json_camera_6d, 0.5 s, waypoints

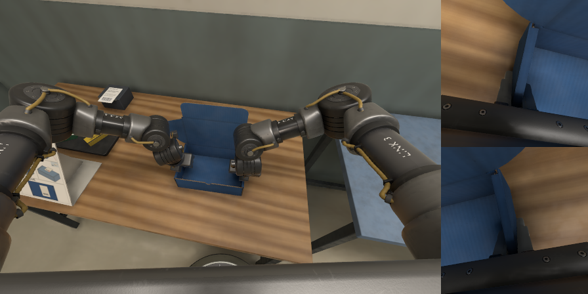R 92 99 761, 5 25 97, 99 12 -9, 9. L -151 69 783, 6 26 96, 99 12 -9, 9. Base. Head -2 53. Camera 694, 0 -60 -80
{"right": {"position": [0.092, 0.099, 0.761], "rotation": [0.139, -0.961, 0.237, 0.989, 0.121, -0.087], "gripper": 0.009}, "left": {"position": [-0.151, 0.069, 0.783], "rotation": [0.138, -0.959, 0.249, 0.989, 0.118, -0.092], "gripper": 0.009}, "base": [0.000, 0.000, 0.000], "head": [-0.028, 0.933]}

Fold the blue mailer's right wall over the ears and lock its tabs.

{"right": {"position": [0.033, 0.086, 0.770], "rotation": [0.339, -0.920, 0.197, 0.930, 0.297, -0.214], "gripper": 0.008}, "left": {"position": [-0.194, 0.014, 0.826], "rotation": [0.333, -0.920, 0.208, 0.932, 0.288, -0.219], "gripper": 0.008}, "base": [0.000, 0.000, 0.000], "head": [-0.028, 0.933]}
